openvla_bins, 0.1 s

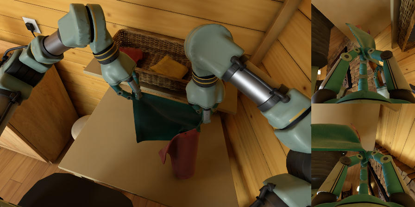R 140 30 534, 18 59 79, 84 33 -43, 3, tips 0 -1 146, 10 10 148, -9 8 147. L -59 -25 558, 36 61 71, 28 -79 54, 0, tips 0 12 147, 5 -2 149, -4 -2 148. Base. Camera 874, 7 -61 -79

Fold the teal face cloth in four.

126 133 124 128 131 125 90 128 128 128 128 128 128 128 128 128 127 132 124 126 130 127 104 128 128 128 128 128 128 128 128 128 128 128 128
